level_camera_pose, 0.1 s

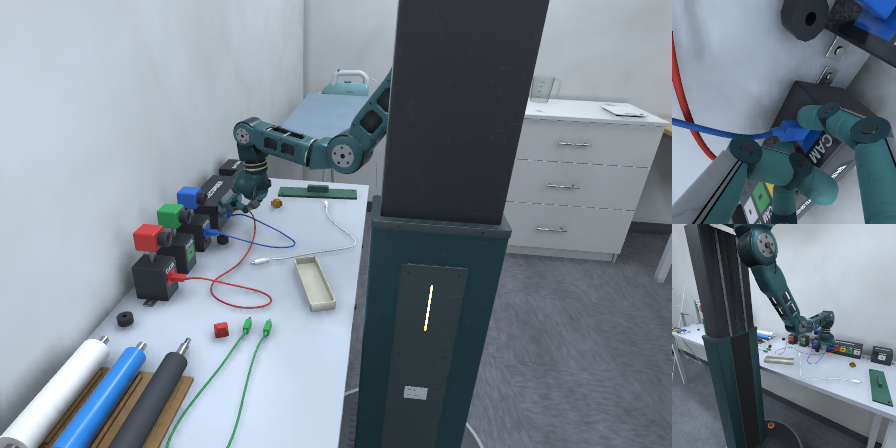R -265 547 1139, -53 84 13, -81 -55 19, 32, tips 0 29 106, 19 11 153, -19 11 153. Base. Camera 596, 2 45 89, 100 -4 0
R434637535447584513419445519032t500500500i500500500m500500500 B500500500

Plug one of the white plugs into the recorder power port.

R437633534446583513419445519032i500500499m499500500
